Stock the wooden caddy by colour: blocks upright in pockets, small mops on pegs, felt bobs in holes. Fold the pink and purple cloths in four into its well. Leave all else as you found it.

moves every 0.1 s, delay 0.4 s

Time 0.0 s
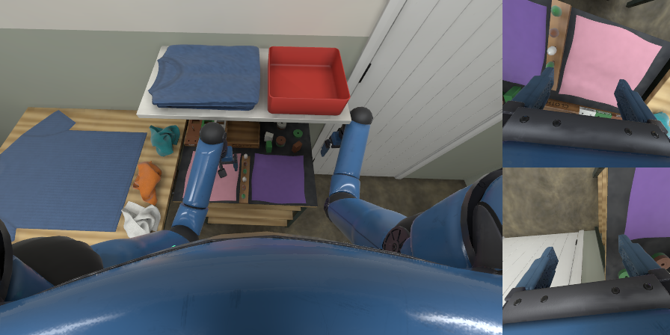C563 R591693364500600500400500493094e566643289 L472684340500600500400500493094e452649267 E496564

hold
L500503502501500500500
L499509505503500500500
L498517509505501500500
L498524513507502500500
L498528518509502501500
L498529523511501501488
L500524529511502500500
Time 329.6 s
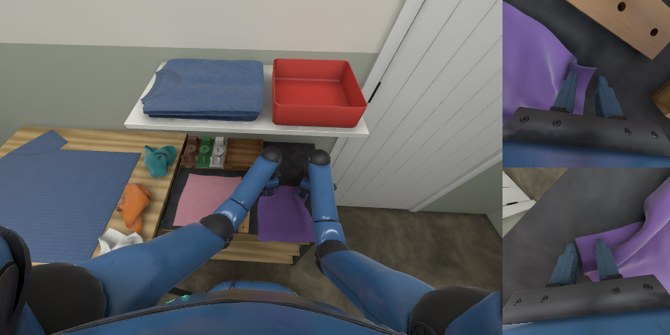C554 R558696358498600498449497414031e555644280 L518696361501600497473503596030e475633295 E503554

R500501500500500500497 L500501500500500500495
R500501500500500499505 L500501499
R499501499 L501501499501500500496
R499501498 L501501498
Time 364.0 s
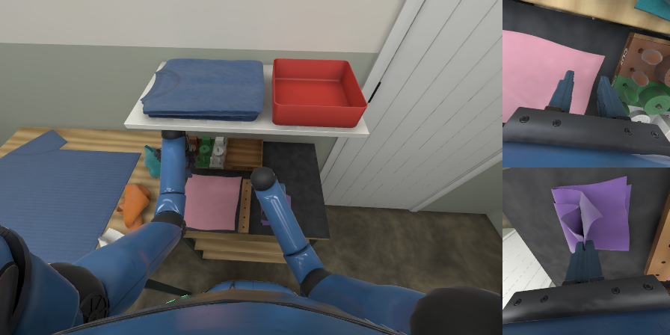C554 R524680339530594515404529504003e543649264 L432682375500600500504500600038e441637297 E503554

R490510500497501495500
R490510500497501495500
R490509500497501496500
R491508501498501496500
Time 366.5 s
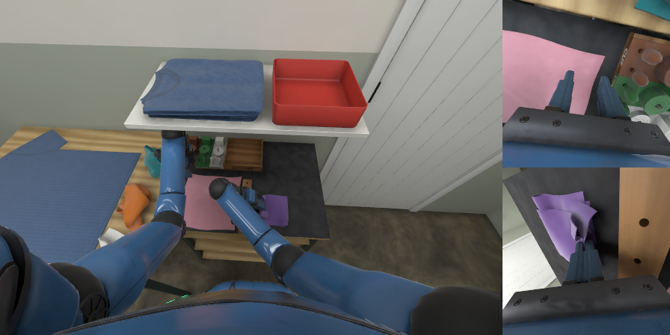C554 R511692340566575508425566503003e526641276 L432682375500600500504500600038e441637297 E503554

R500499500
hold
hold
hold
hold
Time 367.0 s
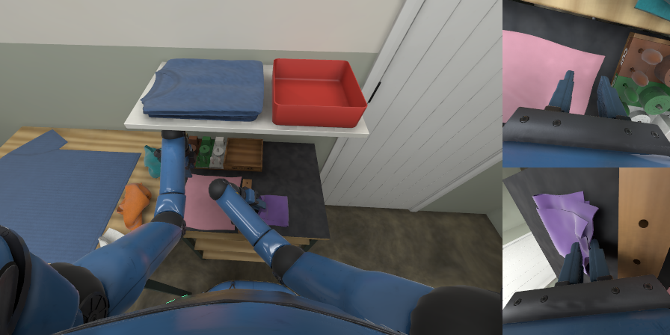C554 R511692340566575508425566503016e526641276 L432682375500600500504500600038e441637297 E503554

R498498500501500501500
R497496500501499501500
R496495500502498501500
R496495500502498502503
R496495500502499502500
R496495500502499502504
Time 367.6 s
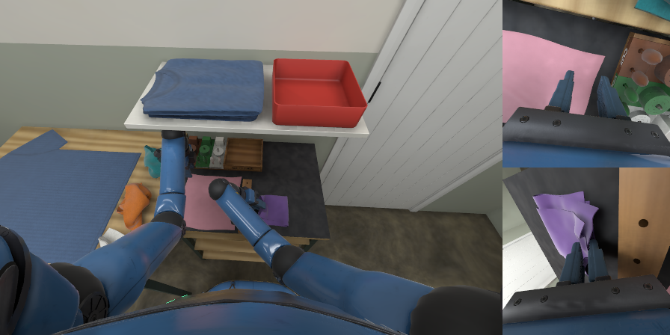C554 R511692340565575509424565503013e526641276 L432682375500600500504500600038e441637297 E503554

R497496500502499503500
R498496500501499505503
R499494501501499508500
R498493502502499511505
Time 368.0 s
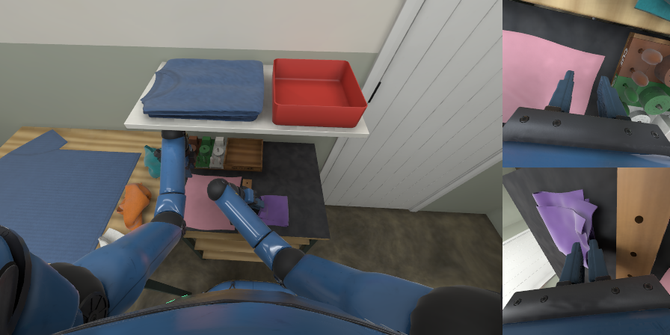C554 R509689340563577512423563503016e526642274 L432682375500600500504500600038e441637297 E503554

R497492501503499513500
R498491501502499513505
R501494500500500514500
R504497499498501514506
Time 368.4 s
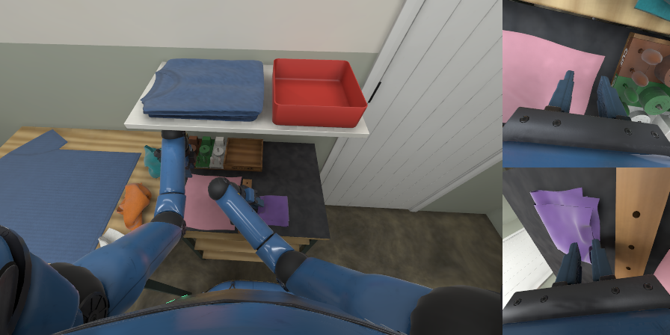C554 R508687340555582515417555503025e530644271 L432682375500600500504500600038e441637297 E503554

R506498499497501514500
R507498499496501514504
R508499498496501512500
R506499499496502511500
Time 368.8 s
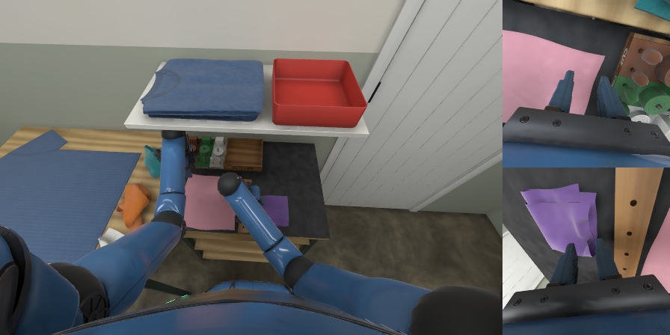C554 R508684340536592517407536503036e535646269 L432682375500600500504500600038e441637297 E503554

R504499499497501509500
R504499499498500506500
hold
R500499500500501501503
